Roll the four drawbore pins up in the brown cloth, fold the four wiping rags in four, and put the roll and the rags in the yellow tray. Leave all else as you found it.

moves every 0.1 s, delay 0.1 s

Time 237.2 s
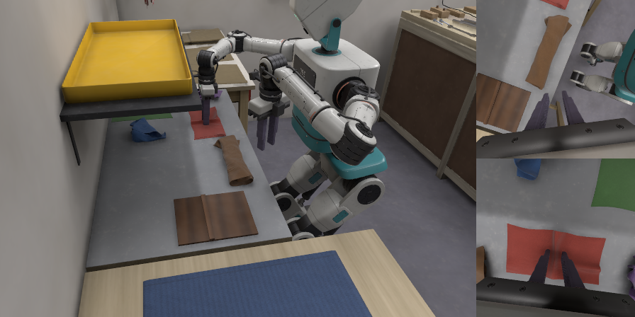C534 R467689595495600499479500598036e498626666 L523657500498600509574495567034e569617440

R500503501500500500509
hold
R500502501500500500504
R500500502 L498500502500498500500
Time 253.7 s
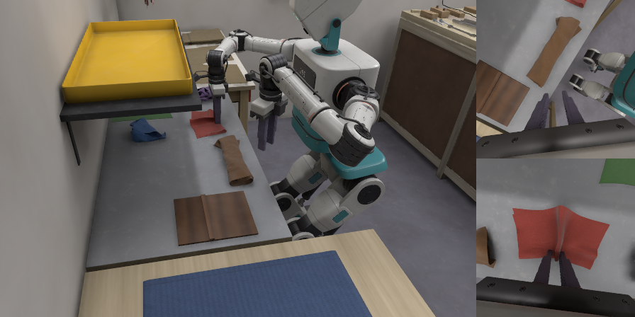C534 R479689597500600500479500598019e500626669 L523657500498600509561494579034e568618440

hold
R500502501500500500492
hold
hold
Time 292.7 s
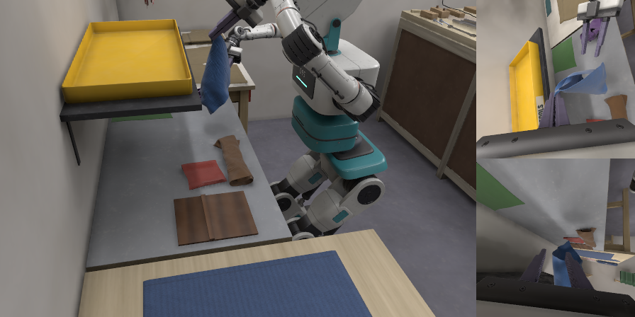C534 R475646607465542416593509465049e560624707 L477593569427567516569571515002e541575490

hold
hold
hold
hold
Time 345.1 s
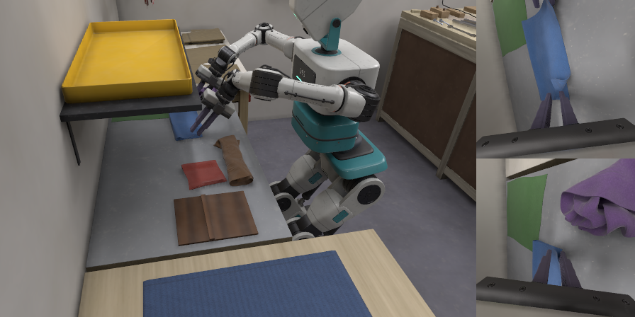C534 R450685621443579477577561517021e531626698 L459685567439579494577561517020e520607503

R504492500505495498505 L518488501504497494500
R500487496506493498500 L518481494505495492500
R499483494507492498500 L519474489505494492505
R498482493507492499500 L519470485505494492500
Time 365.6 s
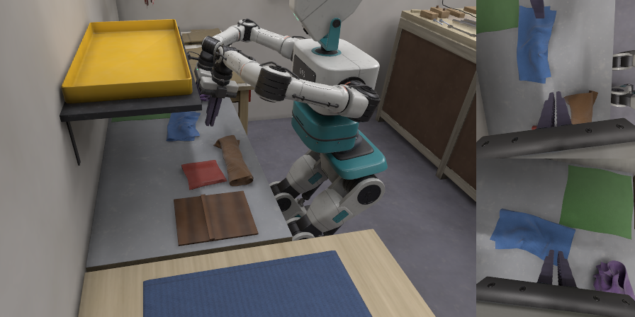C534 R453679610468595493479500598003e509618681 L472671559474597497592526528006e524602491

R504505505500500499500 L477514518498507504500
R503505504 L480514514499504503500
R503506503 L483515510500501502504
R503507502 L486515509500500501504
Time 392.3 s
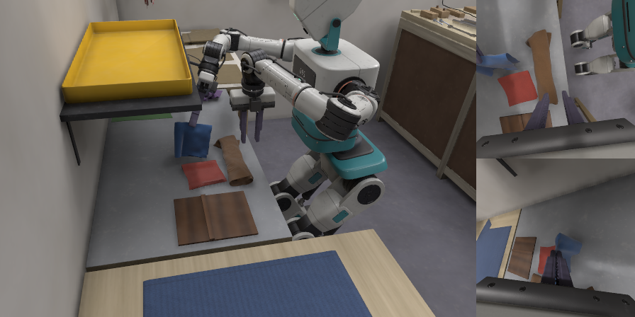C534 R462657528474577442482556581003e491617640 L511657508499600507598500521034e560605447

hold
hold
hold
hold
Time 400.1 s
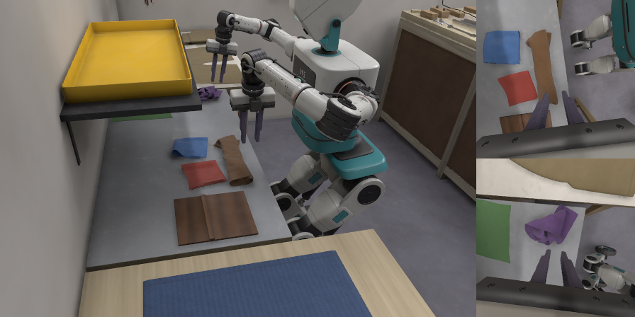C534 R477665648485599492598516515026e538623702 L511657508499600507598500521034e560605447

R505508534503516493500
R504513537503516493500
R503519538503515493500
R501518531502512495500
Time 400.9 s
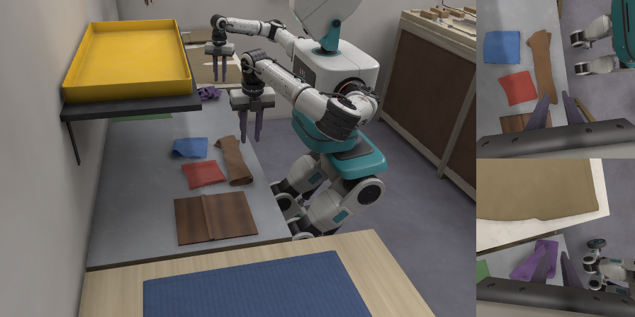C534 R479675672500600500598499480026e545625704 L511657508499600507598500521034e560605447

hold
R500502500
R500509500
R501516499500500500497
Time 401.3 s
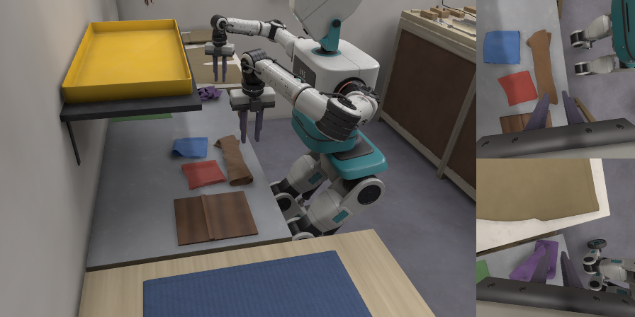C534 R479676672500600500598500480026e545625704 L511657508499600507598500521034e560605447

R501518499
R500517499
R500516500
R500515500
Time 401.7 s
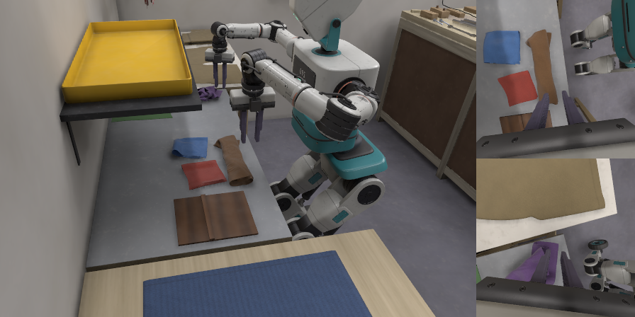C534 R479683671500600500598500480026e546625705 L511657508499600507598500521034e560605447

R499511500
R498507500500500500497
R496504501
R494502501
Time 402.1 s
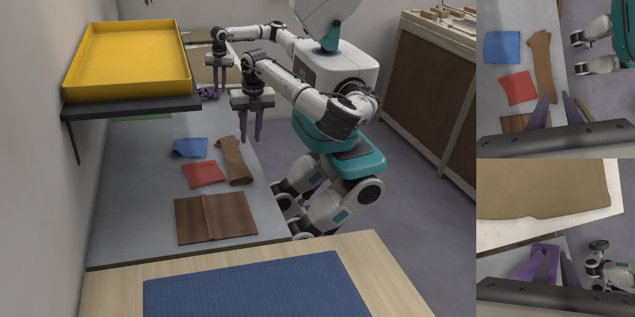C534 R479688672500600500598500480023e546626705 L511657508499600507598500521034e560605447

R494501501
R496502501
R498503501
R499504500
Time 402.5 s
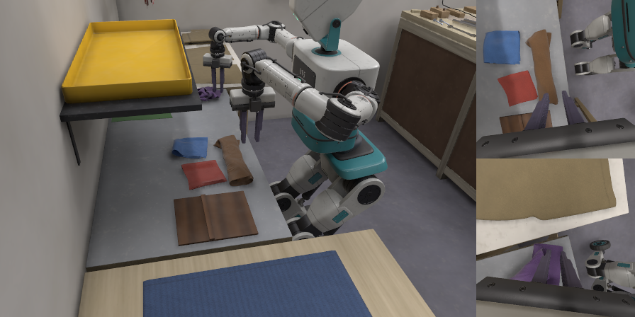C534 R477689672500600500598500480023e544626704 L511657508499600507598500521034e560605447

R500503500
hold
R500502500500500500500
hold
R500502500500500500496
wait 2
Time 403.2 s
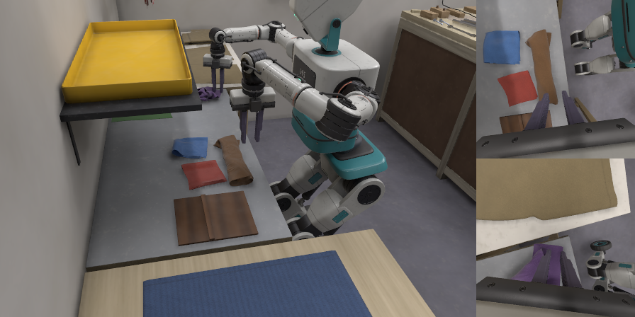C534 R477689672499600500598501480023e545626704 L511657508499600507598500521034e560605447

hold
R500502500500500499493
hold
hold
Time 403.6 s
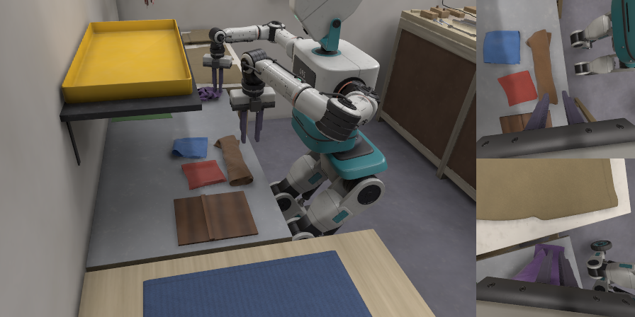C534 R476689672500600501598500480015e544626704 L511657508499600507598500521034e560605447

R501502500499500500495
hold
R502502500500500499500
hold
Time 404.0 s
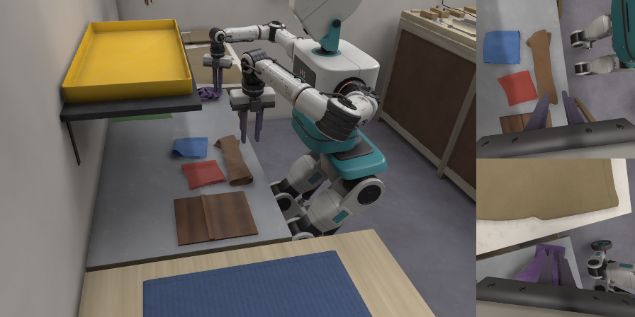C534 R476689672499600500598501480010e545626704 L511657508499600507598500521034e560605447

R501502500500500499497
hold
hold
hold
R501502500500500499495
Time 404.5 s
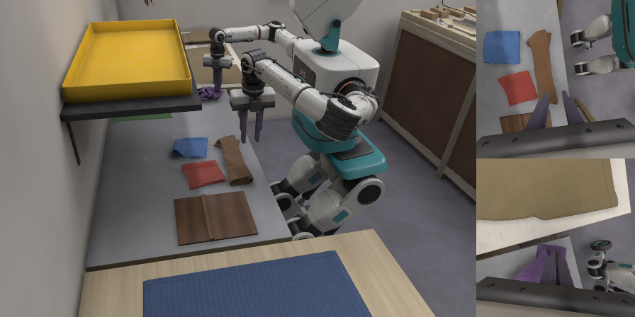C534 R476689672500600500598501480004e545626704 L511657508499600507598500521034e560605447

hold
hold
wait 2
R501499500
R501496500500500500510
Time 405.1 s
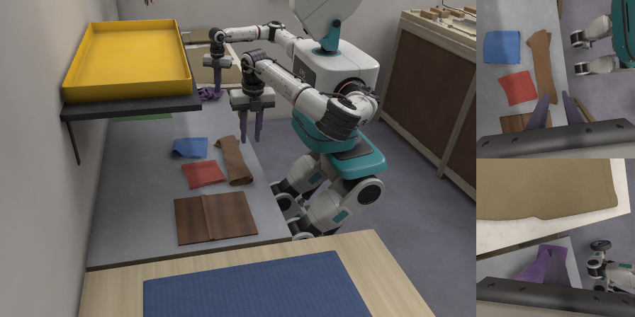C534 R476689672500600500598500480000e544626704 L511657508499600507598500521034e560605447

R501496498
R502497496500500501515
R502499494500500502500
R502500493500500502507
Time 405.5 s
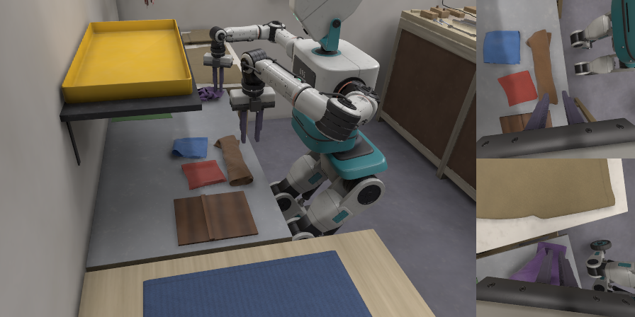C534 R477688671499600500598501480015e545626704 L511657508499600507598500521034e560605447

R502500494
R502500495500500501500
R501501497
R501503499
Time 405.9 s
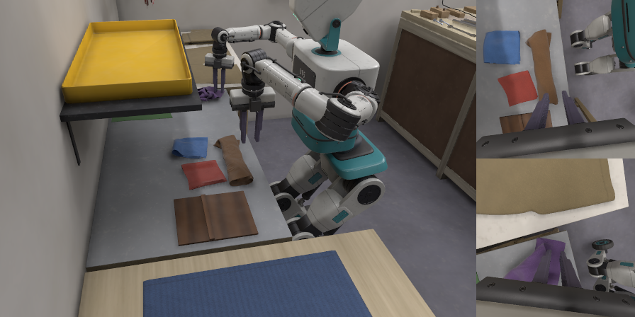C534 R478688668497600501598503480022e546626704 L511657508499600507598500521034e560605447

R500505500
R500505500
R500503500
hold
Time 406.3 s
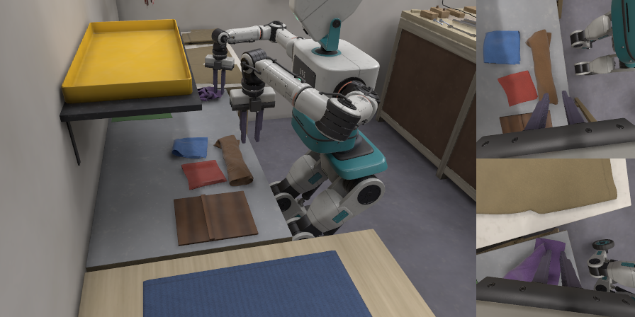C534 R478689668497600500598503480022e546626705 L511657508499600507598500521034e560605447

hold
R500502500500500498500
R500502500500500497500
hold
hold
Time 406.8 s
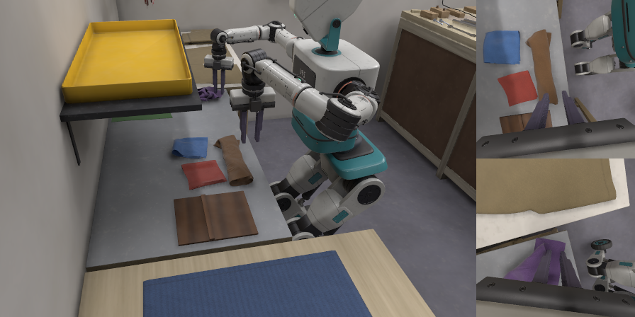C534 R478689668499600501598501480022e545626704 L511657508499600507598500521034e560605447

R501502500500500501500
R501502500500500501496
hold
R500502500500500500490
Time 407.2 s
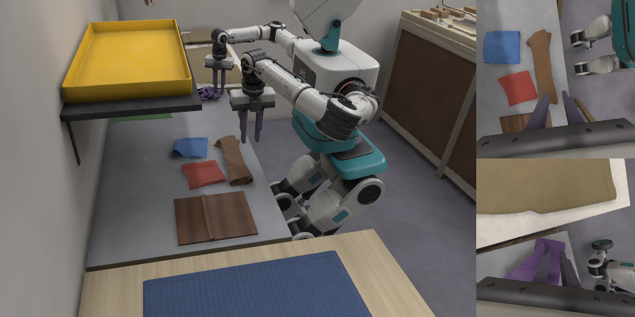C534 R478689668497600501598503480022e545626704 L511657508499600507598500521034e560605447

R500502500500500500490
hold
R501502500500500500500
R501502500500500501496
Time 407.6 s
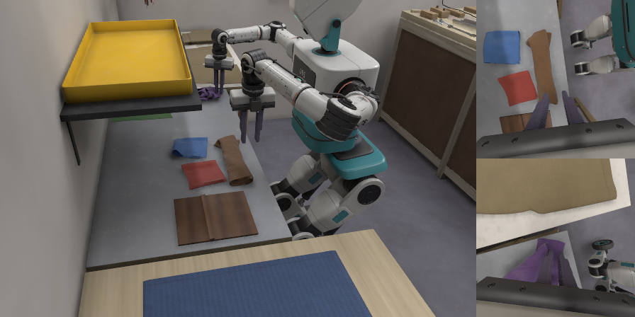C534 R478689668497600501598503480012e545626704 L511657508499600507598500521034e560605447

hold
hold
R500502500500500500497
hold
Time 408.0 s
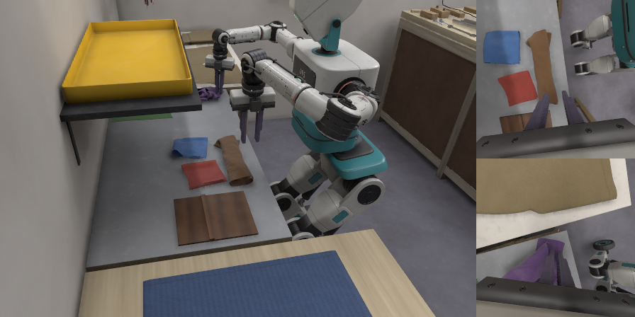C534 R478689668496600501598504480000e546626705 L511657508499600507598500521034e560605447

R501502501500500501500
hold
hold
R500502500
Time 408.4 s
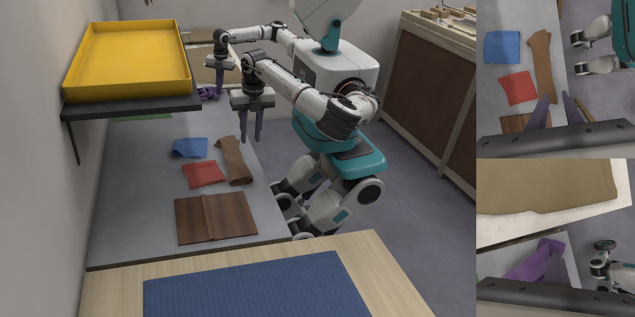C534 R478689668495600501598506480000e547626705 L511657508499600507598500521034e560605447

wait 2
R501496500
R501490500500499500507
R501488500500494500500
R501489500500488499508
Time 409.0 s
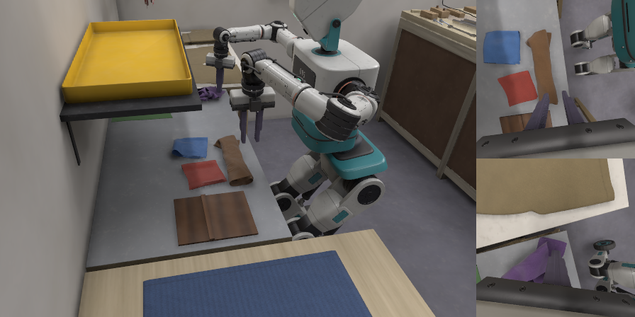C534 R478686668495600501598506481000e547626705 L511657508499600507598500521034e560605447

R501490500500484499500
R501491500501482500503
R501492500501482500500
R502494500500482499503
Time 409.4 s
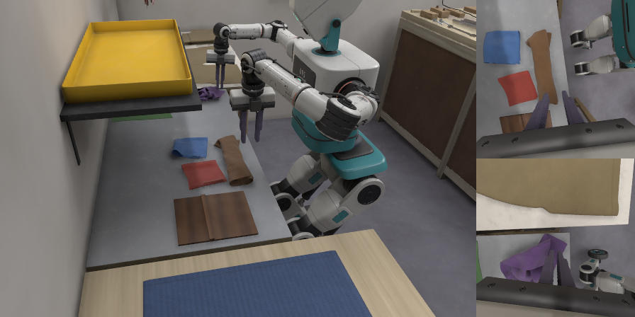C534 R479682668495600501600505506008e547625705 L511657508499600507598500521034e560605447

R501495500500482499500
R501495500501482499500
R501496500501482499500
R501498500500482500505
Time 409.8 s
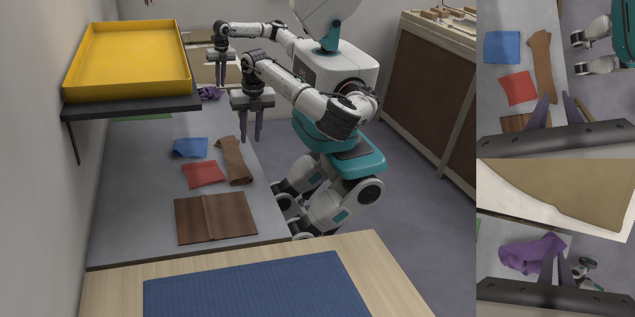C534 R479680668496600500595504530011e546625705 L511657508499600507598500521034e560605447

R501499500500482500500
R502499500501482499504
R501500500501482499500
R501500501500482499504
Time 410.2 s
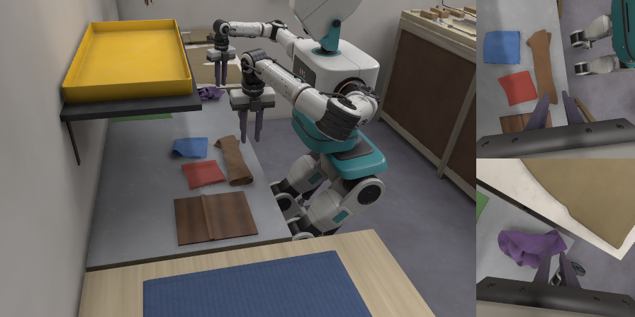C534 R480679668497600500583503555020e546625705 L511657508499600507598500521034e560605447

R501500501500482499500
R501501500500482500504
R501502500501482500500
R501502501501482499504
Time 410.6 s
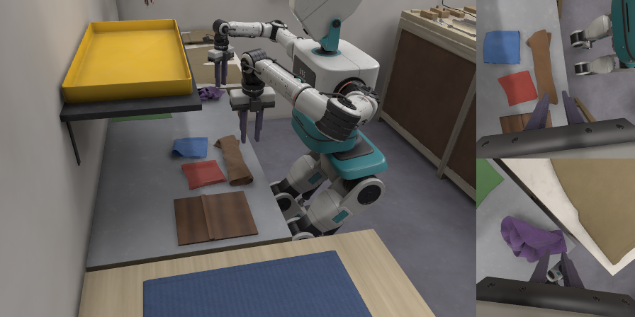C534 R480680669498600499562502578028e546625705 L511657508499600507598500521034e560605447

R501502500500482499500
R501502500500482499504
R501503501501482500500
R500504501501483500500
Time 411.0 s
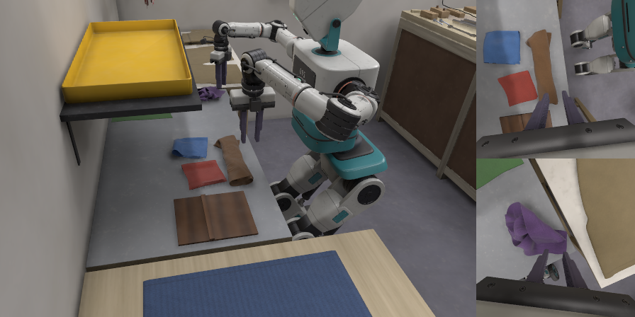C534 R481680669500600500538500592036e546625705 L511657508499600507598500521034e560605447

R500504501500486500500
R500503500500490500500
hold
R500500500500499500503
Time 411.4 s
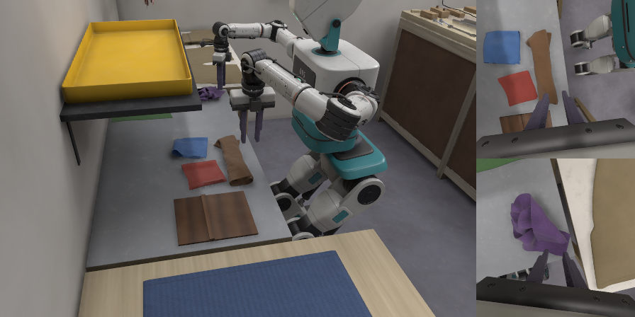C534 R481682669500600500521500598036e546625705 L511657508499600507598500521034e560605447

hold
hold
hold
hold
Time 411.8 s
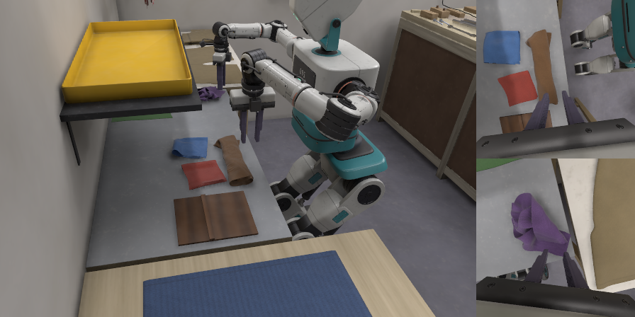C534 R481682669500600500520500598039e546625705 L511657508499600507598500521034e560605447

hold
R500506499500503500500
R499511498500505500500
R499512498500506500500
R500510499500506500500
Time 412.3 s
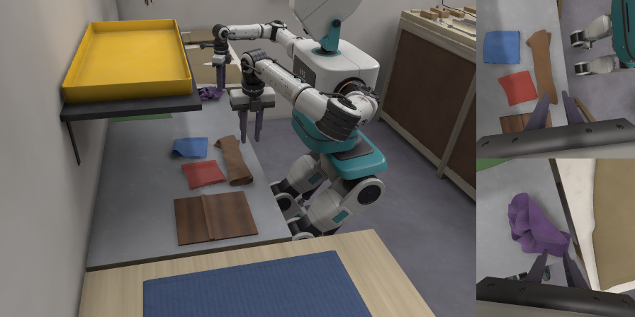C534 R481685669500600500525500597039e546625705 L511657508499600507598500521034e560605447

R500509500500504500500
R500507500500502500500
R500506500
R500505500
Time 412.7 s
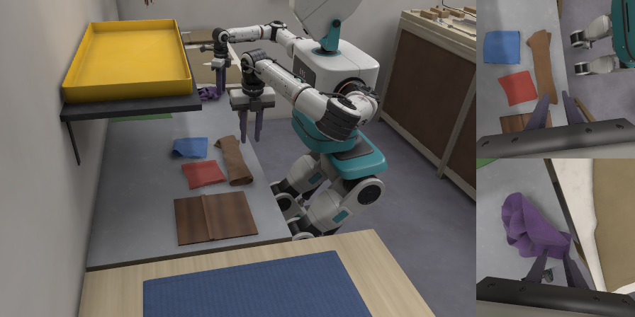C534 R481688668500600500530500595039e546626705 L511657508499600507598500521034e560605447

R500503500
R500501500500500500497
hold
hold
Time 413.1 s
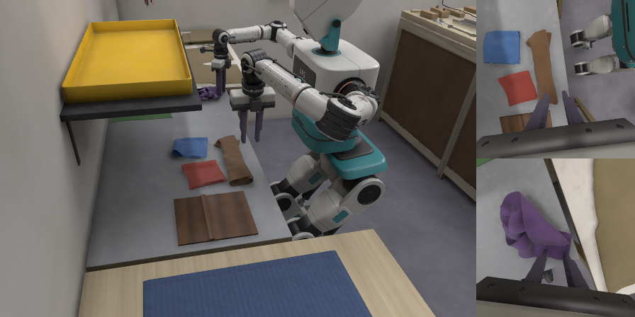C534 R481689668500600500530500595038e546626705 L511657508499600507598500521034e560605447

hold
hold
R500501500500500500493
hold
hold
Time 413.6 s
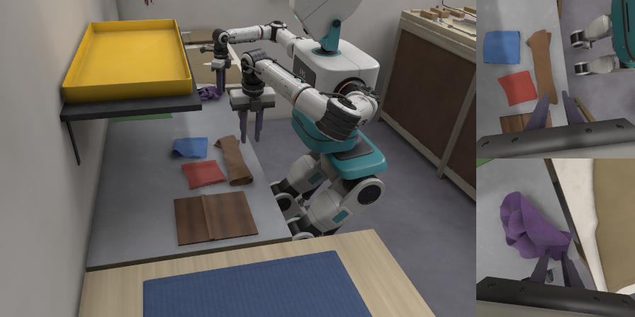C534 R481689668500600500530500595029e546626705 L511657508499600507598500521034e560605447

hold
R500501500500500500494
hold
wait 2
R500501500500500499493
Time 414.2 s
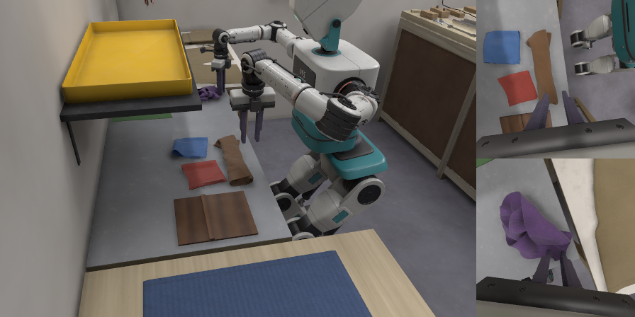C534 R481689668499600500530500595023e546626705 L511657508499600507598500521034e560605447

hold
hold
hold
R500502500500500500494
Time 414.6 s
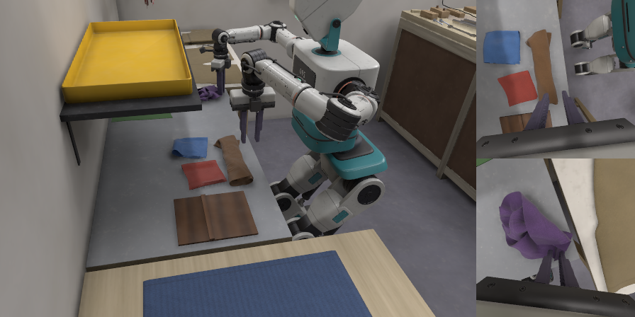C534 R481689668500600500530500595017e546626705 L511657508499600507598500521034e560605447

hold
hold
hold
R500501500500500500496
hold
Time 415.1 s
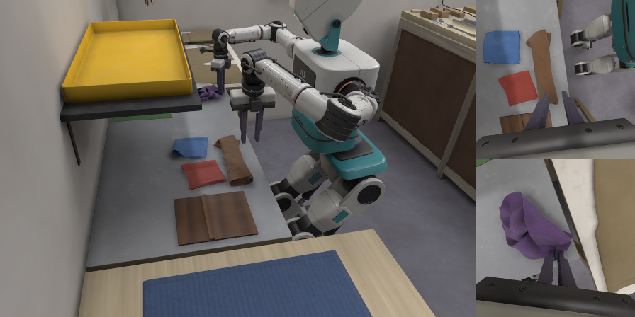C534 R481689668500600500531500595011e546626705 L511657508499600507598500521034e560605447

R500501500500500500503
hold
R501501500500500500495
hold
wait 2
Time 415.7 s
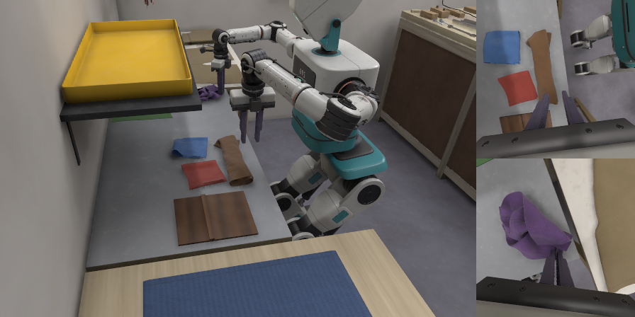C534 R481689668500600500531500595005e546626705 L511657508499600507598500521034e560605447

hold
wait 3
R499495499499499500500
R497488498498498501500
R496480495498498501500
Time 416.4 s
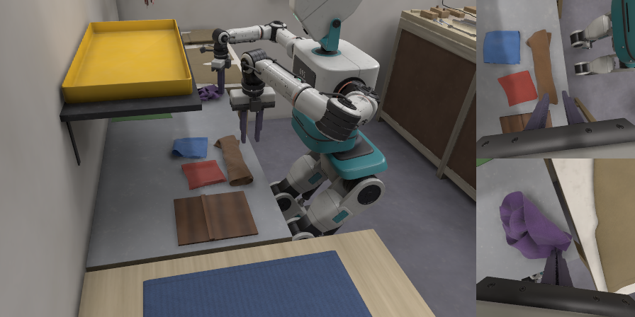C534 R481688668500600500530500595002e546626705 L511657508499600507598500521034e560605447

R496475494497498502500
R496472492497497502500
R496471491497497501500
R495471490497497501500
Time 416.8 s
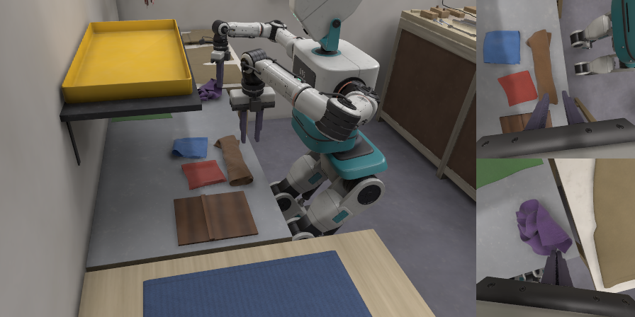C534 R479678666497600495527505596002e545625704 L511657508499600507598500521034e560605447

R495471490496497502500
R495470488495496503500
R495469486495496503500
R495467485495496503500
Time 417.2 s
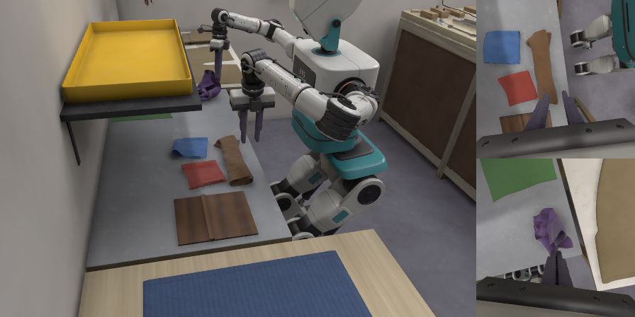C534 R477667662495599491522510597002e542625703 L511657508499600507598500521034e560605447

R495466483495495503500
R496467482495495503500
R496467481495495502500
R497467480494496502500e486490492
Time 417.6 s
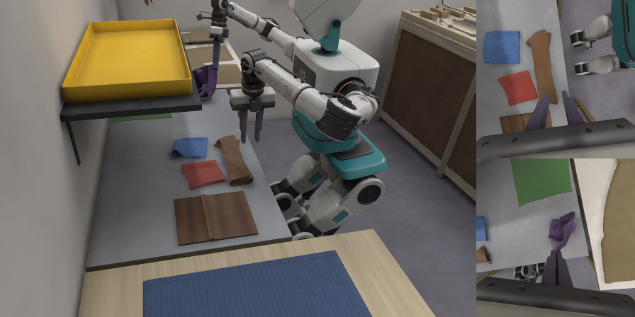C534 R475650654491598482514520597002e535623701 L511657508499600507598500521034e560605447

R497469479494496503500e486490492
R498470479495495503500
R500472479495495503500
R501472478495496503500
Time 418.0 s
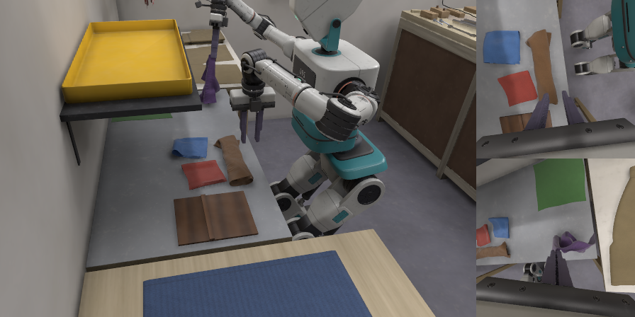C534 R474636645489596473506528596002e528619697 L511657508499600507598500521034e560605447

R502472476495496503500
R502473474495496502500
R502473473495497502500e490484490
R503475472496497502500e493482491
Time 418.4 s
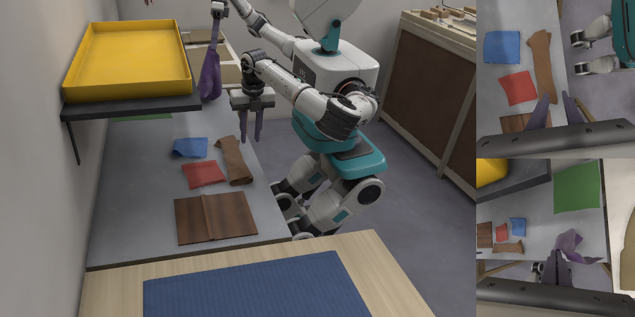C534 R474626636487593467500534594002e522616692 L511657508499600507598500521034e560605447

R504476471495496503500e490487489
R504480472495496503500e489493489
R504484473495496502500e491493490
R504488474496497502500e493494492
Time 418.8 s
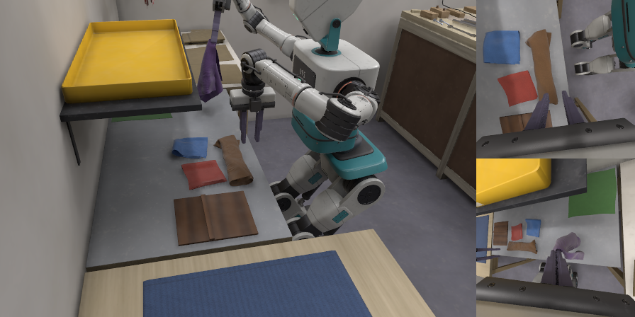C534 R476615623486590460494540592002e518610687 L511658508499600507598500521034e560605447

R505492475496497502500e494495493
R505494476496497502500
R505495477497497502500
R505496477497498501500
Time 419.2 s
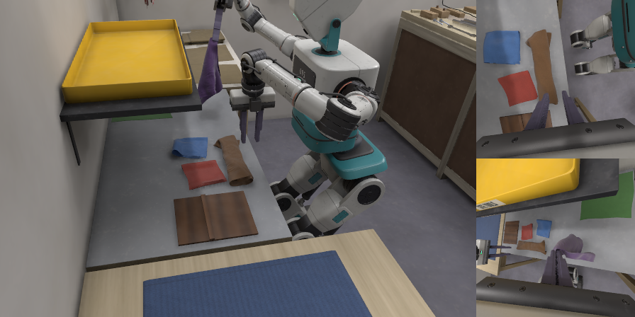C534 R478610612485588454488545589002e515607684 L511657508499600507598500521034e560605447

R505497477497498501500
R504497478497498501500
R504498480497498502500
R504499484498498501500
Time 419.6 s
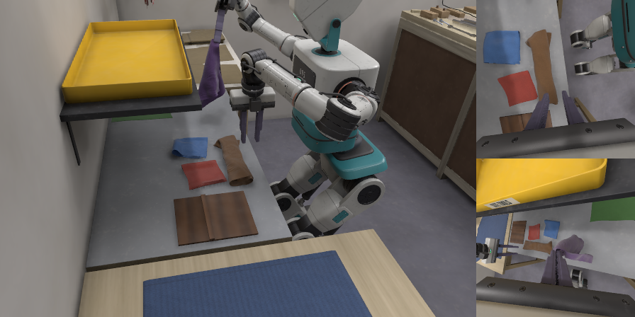C534 R480608602485585450484548586002e512606681 L511657508499600507598500521034e560605447

R503499489498498501500
R501499494
hold
hold
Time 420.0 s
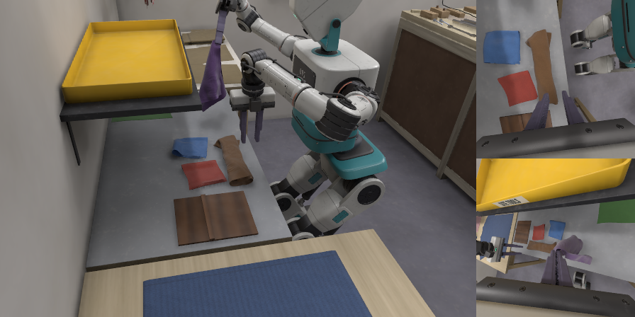C534 R481608596485584447481550585002e511606679 L511657508499600507598500521034e560605447

hold
hold
hold
hold
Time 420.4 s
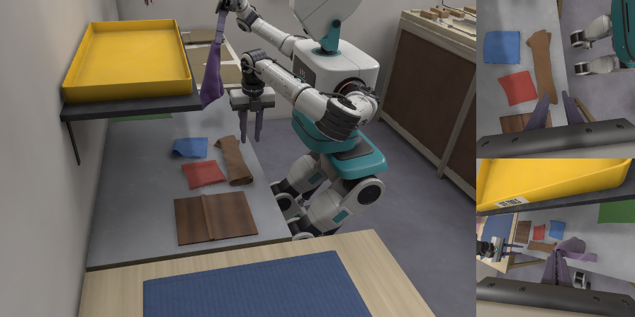C534 R481608596485583447481550584002e511606679 L511657508499600507598500521034e560605447

hold
hold
hold
hold
